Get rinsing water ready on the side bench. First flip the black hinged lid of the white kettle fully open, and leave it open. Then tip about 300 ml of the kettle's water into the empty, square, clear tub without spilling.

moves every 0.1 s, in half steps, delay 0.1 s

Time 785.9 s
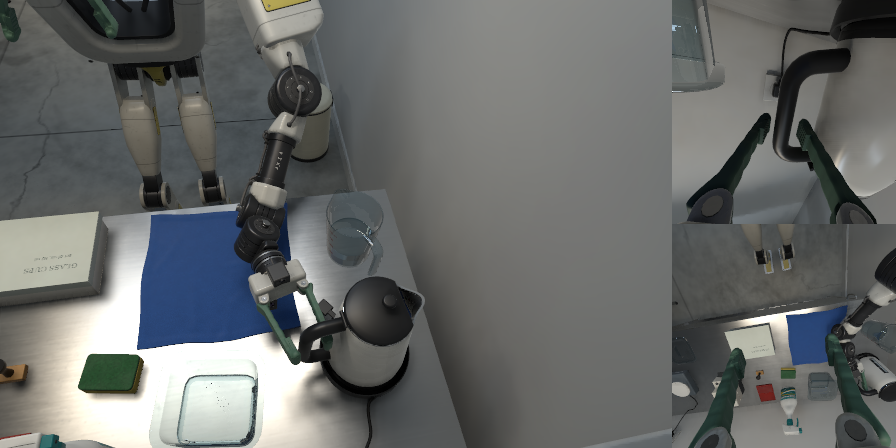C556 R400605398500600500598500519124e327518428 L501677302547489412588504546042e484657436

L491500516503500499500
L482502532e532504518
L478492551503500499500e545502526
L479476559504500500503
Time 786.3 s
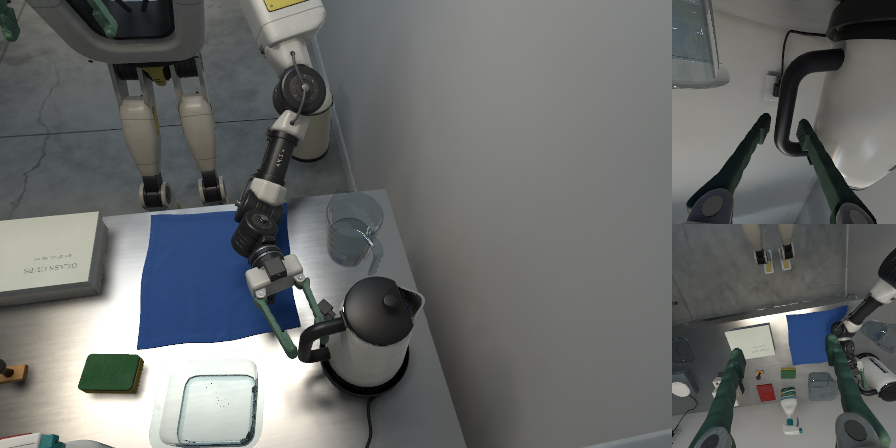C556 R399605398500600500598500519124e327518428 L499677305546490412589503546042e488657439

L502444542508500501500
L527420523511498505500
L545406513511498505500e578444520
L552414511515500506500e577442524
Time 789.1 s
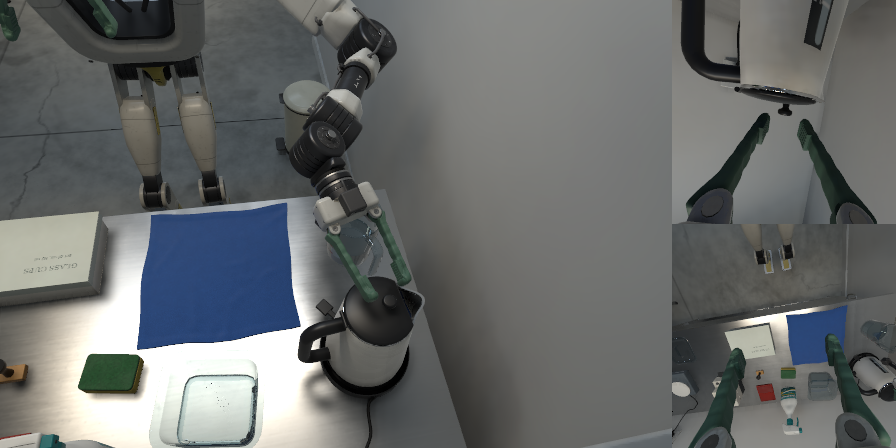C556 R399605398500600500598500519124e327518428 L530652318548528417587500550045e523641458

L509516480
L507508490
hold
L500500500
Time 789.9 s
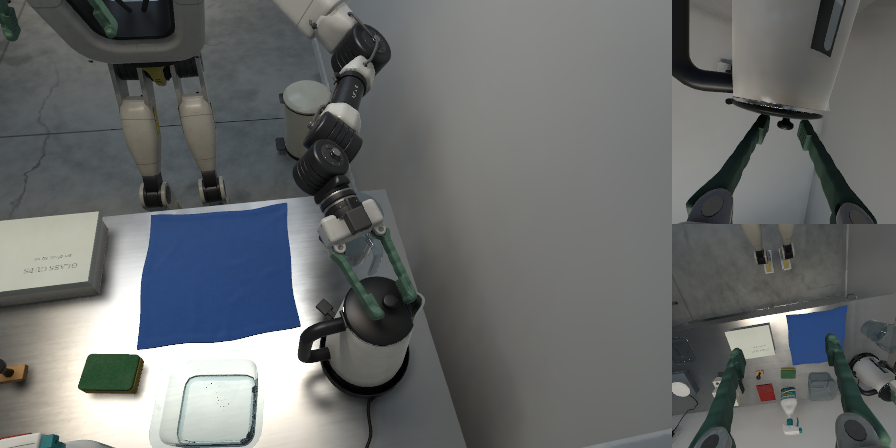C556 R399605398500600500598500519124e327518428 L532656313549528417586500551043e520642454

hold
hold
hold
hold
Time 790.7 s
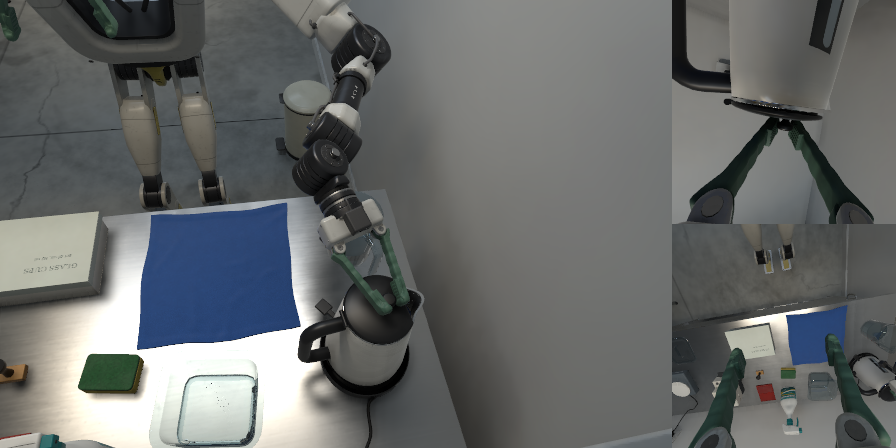C556 R399605398500600500598500519124e327518428 L532655313550527418586497551016e520641454

L488480497510502472500
L486478496510500467500e502468481
L485478496510500465500
L483480495510502465500
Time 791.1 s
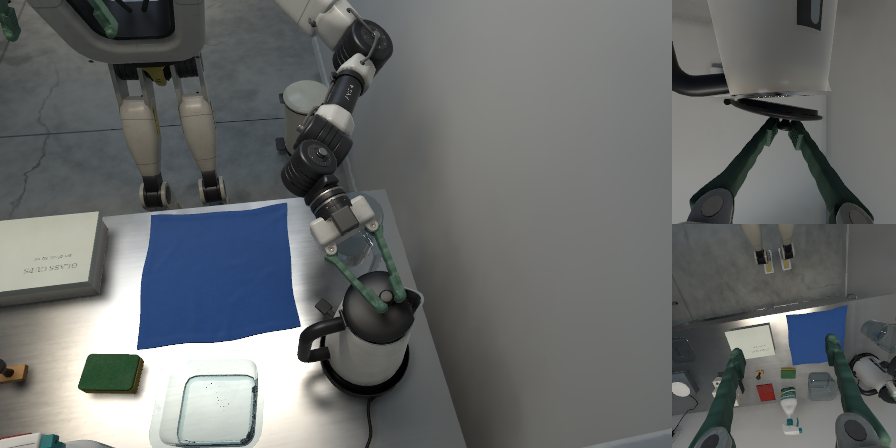C556 R399605398500600500598500519124e327518428 L530651313555522419583476550016e520636450

L481482494510502465500
L479484493512500466500
L479484493512500466500
L477486492512500466500
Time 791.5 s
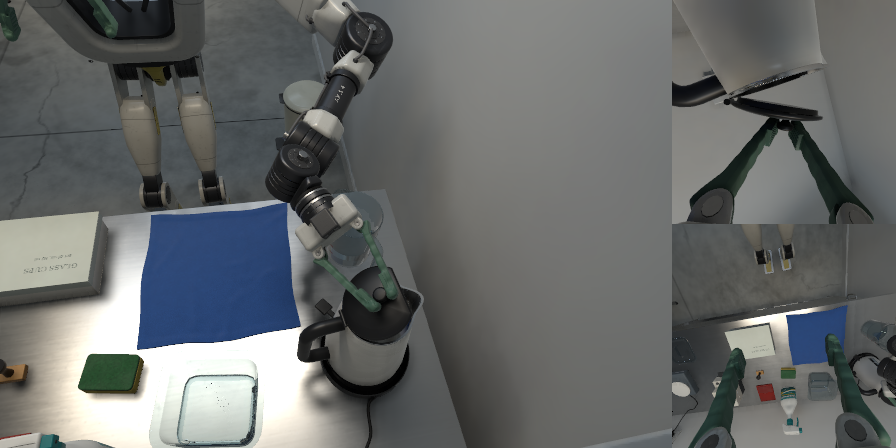C556 R399605398500600500598500519124e327518428 L527647311559514421574450546016e519630445

L475488492510502465500
L475490493510502465500e486468472
L475492492512500468500e484468471
L475494492512500468500
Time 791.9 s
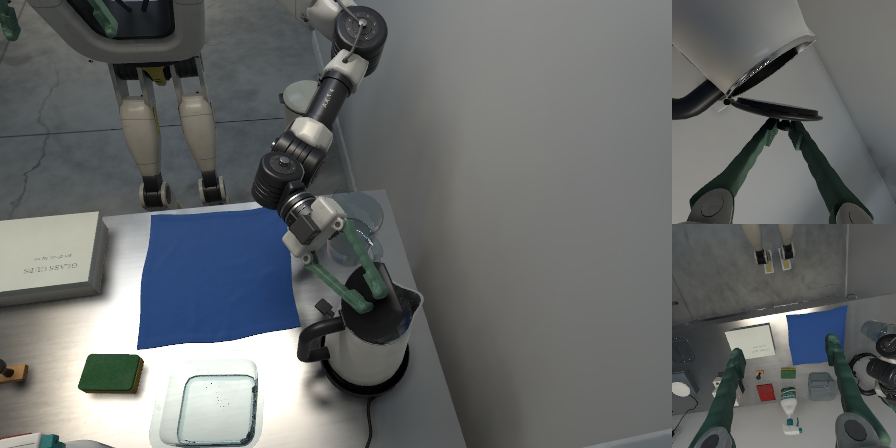C556 R399605398500600500598500519124e327517428 L522644310561504421557429541016e516624439

L473496493512500466500
L473498493512500466500
L473500491512500466500
L473502491512500468500
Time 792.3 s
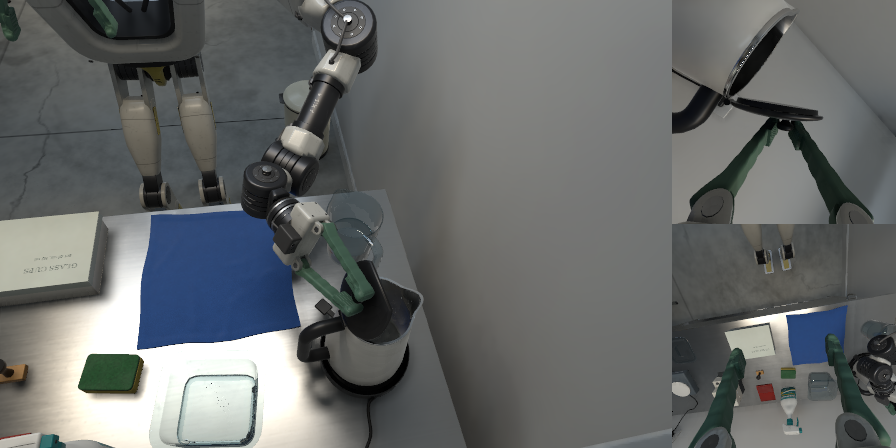C556 R399605398500600500598500519124e327518428 L517642308562495421536413534016e511618432

L473504493512502468500
L475506493511502470500
L479506493509500473500
L485506496508500482500
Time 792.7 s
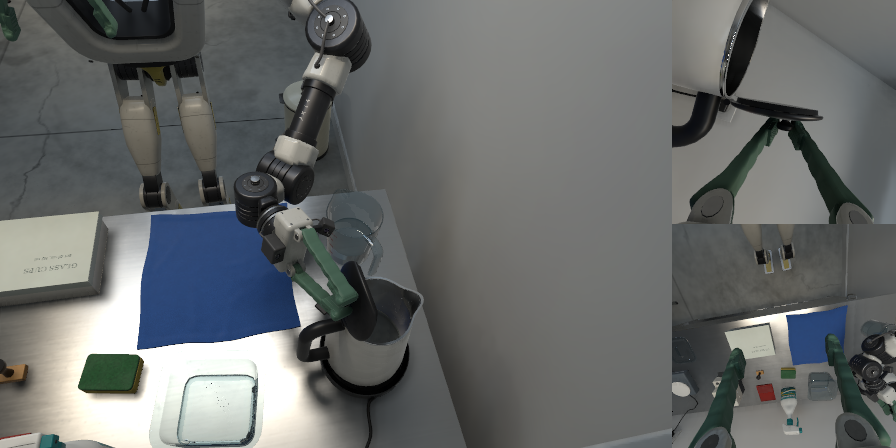C556 R399605398500600500598500519124e327518428 L511642306559486420513404526016e506615427

L490504498505500489500
hold
L498504499
hold
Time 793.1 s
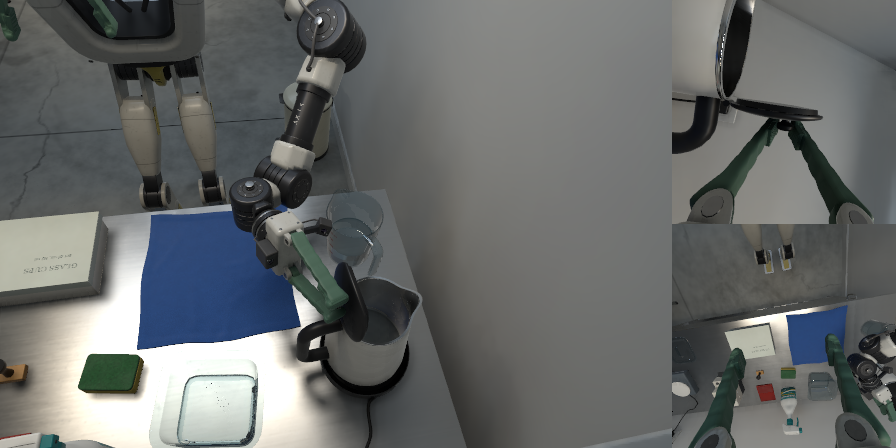C556 R399605398500600500598500519124e327518428 L509642306557483420504403524016e503614426

hold
L500504500503500499518
hold
hold
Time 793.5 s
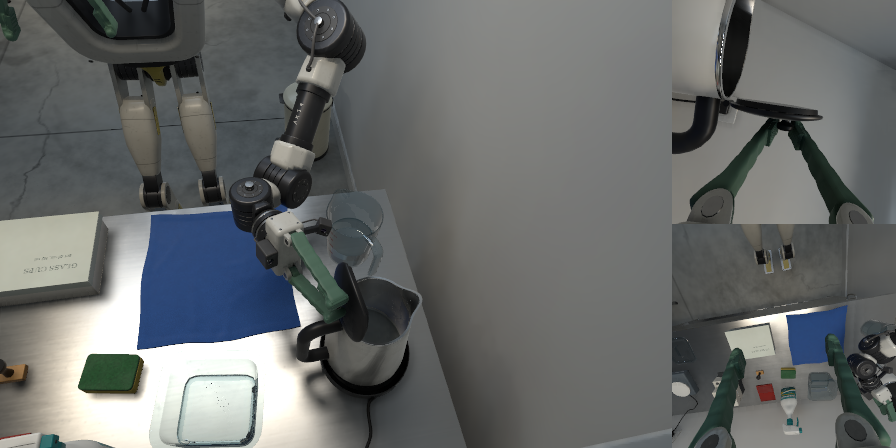C556 R399605398500600500598500519124e327518428 L509642306557483420503403523016e503614426

hold
hold
hold
L497500503500500500510
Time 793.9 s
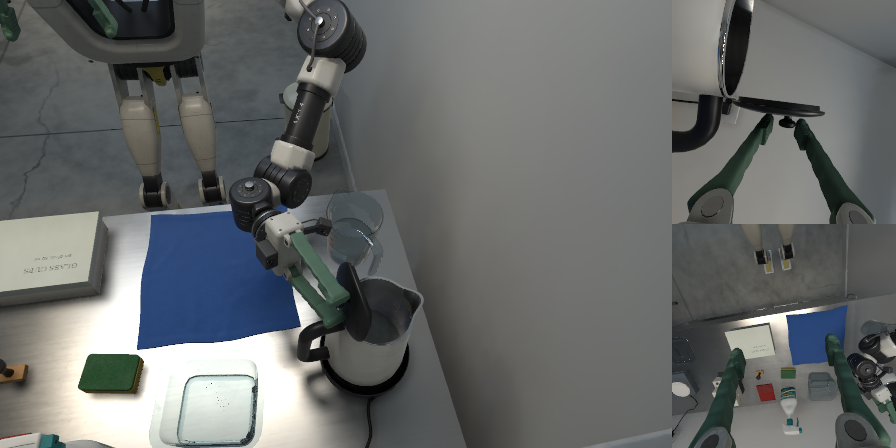C556 R399605398500600500598500519124e327518428 L509643306557483420503403522034e503614426

L482502512
L465504522500500500519
L442502534
L429496544e462456471
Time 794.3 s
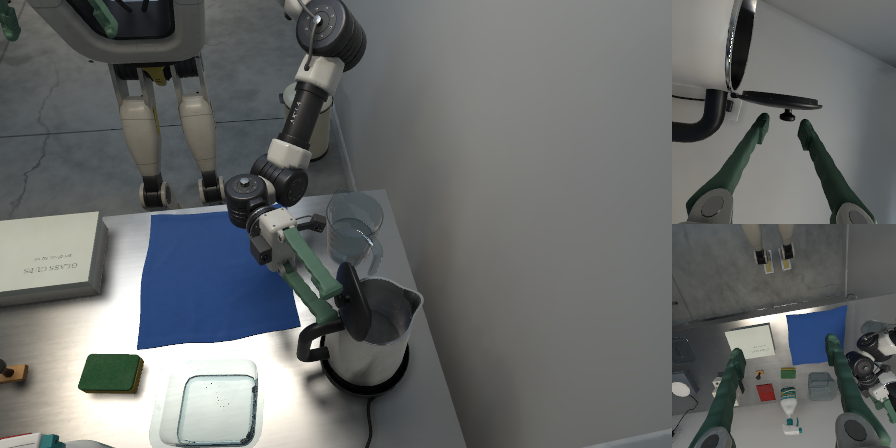C556 R399605398500600500598500519124e327518428 L505643308557484420503403522051e502613425

L428490546e451444466
L438484539e450442470
L455488529e467446481
L472490519e485454494
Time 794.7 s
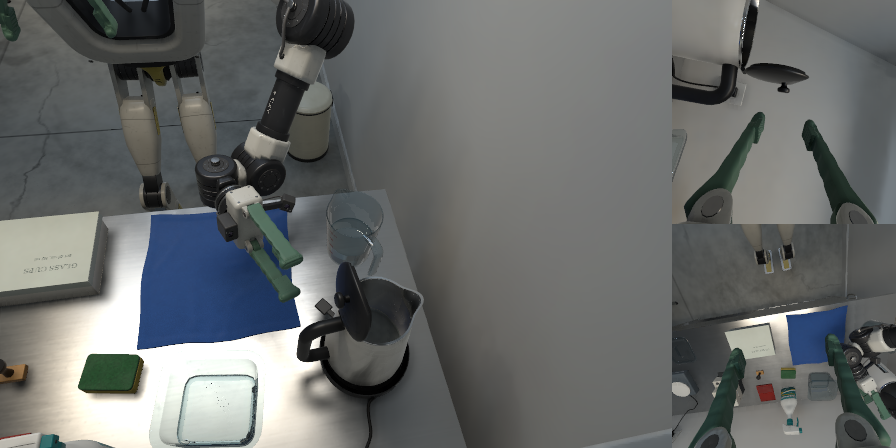C556 R399605398500600500598500519124e327518428 L491642318557484419503403522060e494601419

Le496476498
hold
hold
L500498500
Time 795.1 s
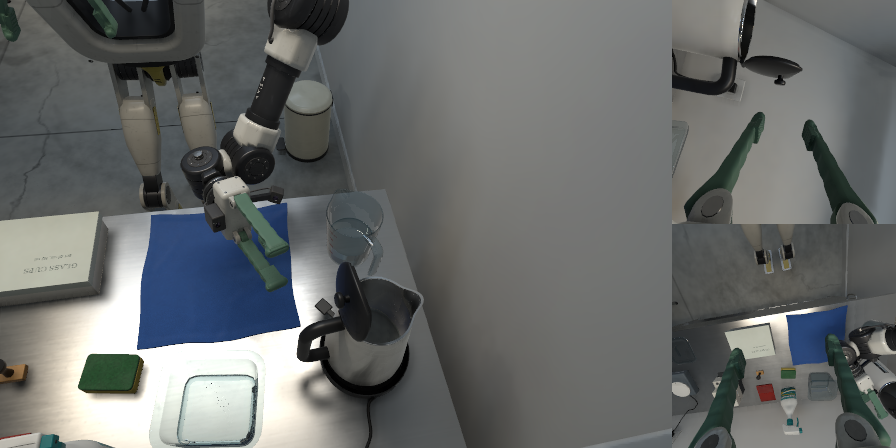C556 R399605398500600500598500519124e327518428 L487641320557483420503403522060e492596418

hold
hold
hold
hold
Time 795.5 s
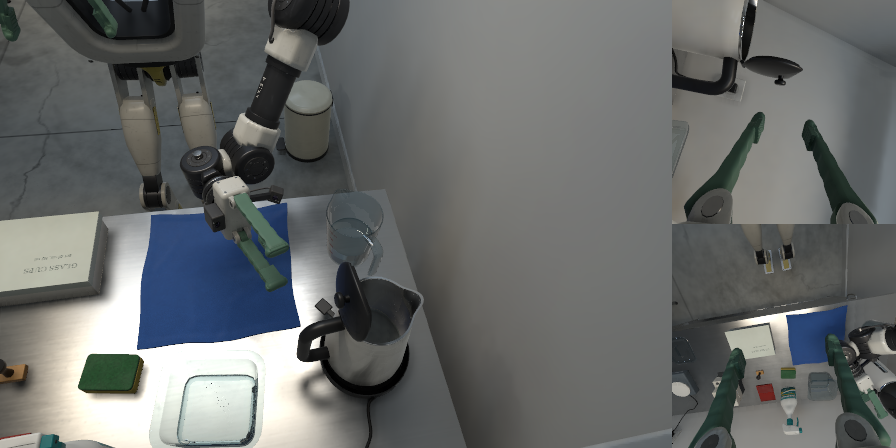C556 R399605398500600500598500519124e327518428 L487640320557483420503403522060e492595418

hold
hold
hold
hold
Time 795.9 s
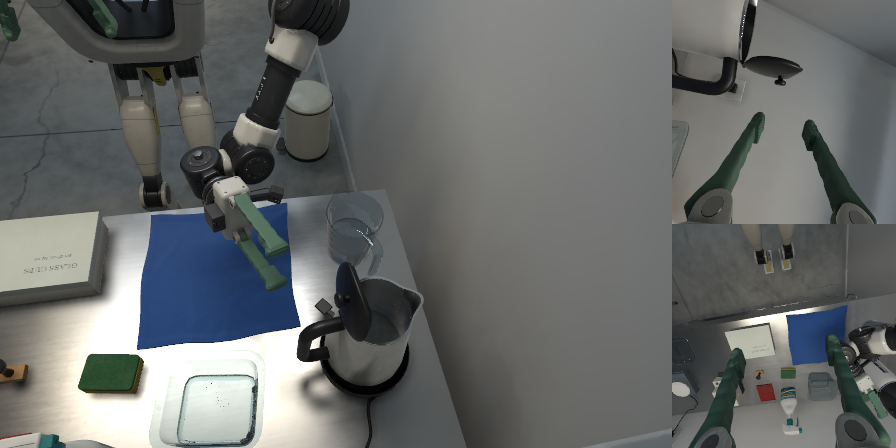C556 R399605398500600500598500519124e327518428 L487640320557483420503403522060e492595418

hold
hold
hold
hold
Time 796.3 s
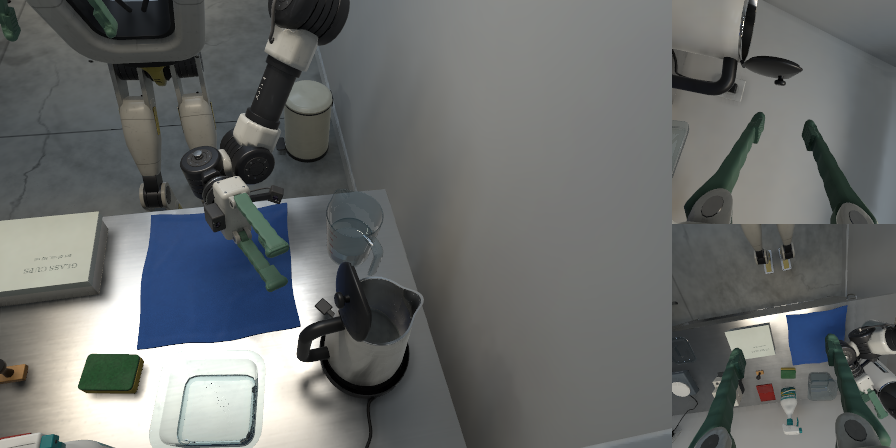C556 R399605398500600500598500519124e327518428 L487640320557483420503403522060e492595418

hold
hold
hold
hold
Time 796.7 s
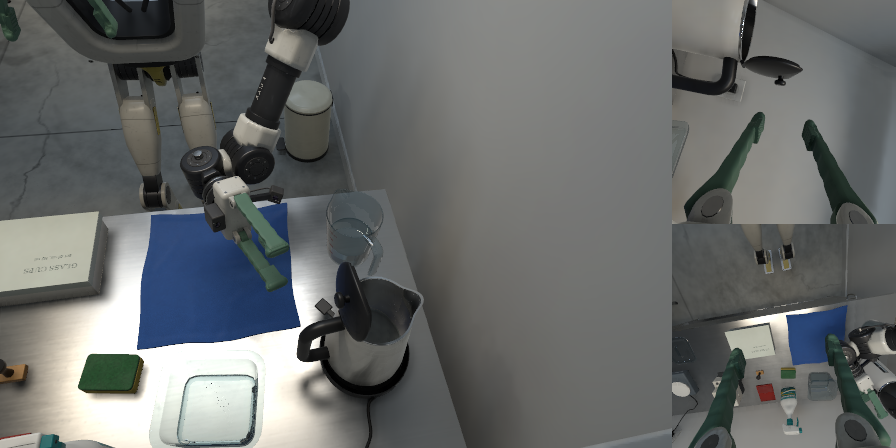C556 R399605398500600500598500519124e327518428 L487640320557483420503403522060e492595418

done
